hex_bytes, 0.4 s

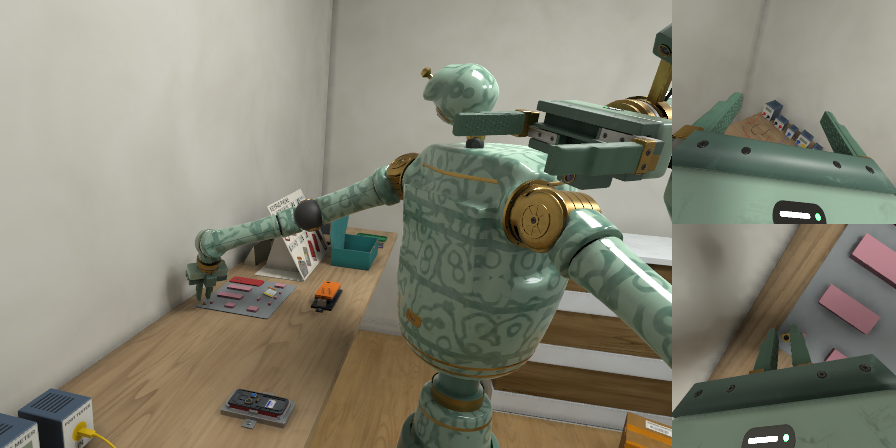R -372 575 1298, -22 92 34, 85 0 53, 17. L 144 14 380, -94 7 -34, -34 -16 93, 110. Base. Camera 608, 2 24 97, 100 -6 0

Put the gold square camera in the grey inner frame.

7C88008948068007F3D84800800800800800800000800800800
